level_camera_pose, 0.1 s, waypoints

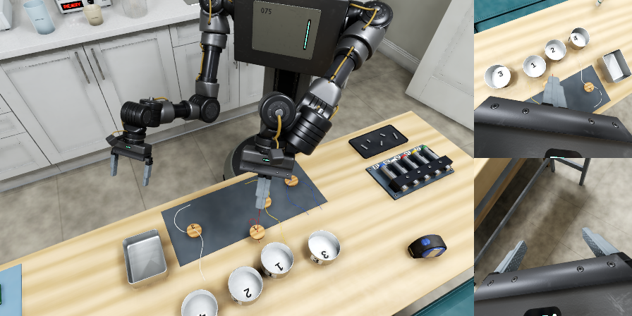R -355 793 603, -20 81 -55, -94 0 34, 110. L 51 581 370, -13 83 -54, -97 0 24, 0. Camera 1555, 0 76 65, 100 0 0
R411698401480581445406500534110 L513645342487583446403500524000

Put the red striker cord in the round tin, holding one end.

L513640342487583446403500524000
